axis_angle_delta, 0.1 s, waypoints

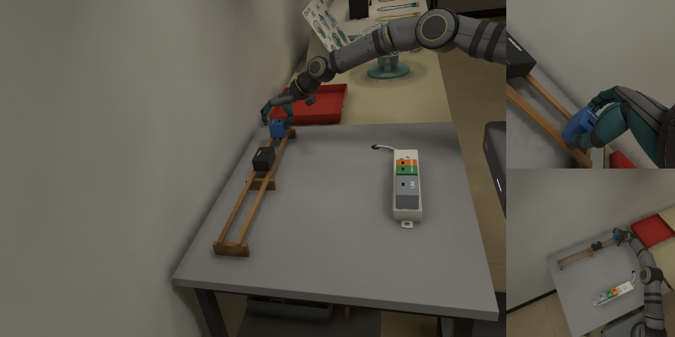R 721 -191 862, 26 0 -97, 97 1 26, 53, tips 12 6 104, 17 71 105, 4 73 105. Base. Camera 370 892 1399, 34 -79 -51, -94 -28 -18

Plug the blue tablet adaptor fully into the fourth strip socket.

position: 0.1 0.0 -1.1; rotation: -0.49 -0.83 -0.24 0.3; gripper: 3.1; thumb: 0.0 0.6 0.0; index: 0.0 -0.7 0.0; middle: 0.0 -0.6 0.0
base: 0.0 0.0 0.0
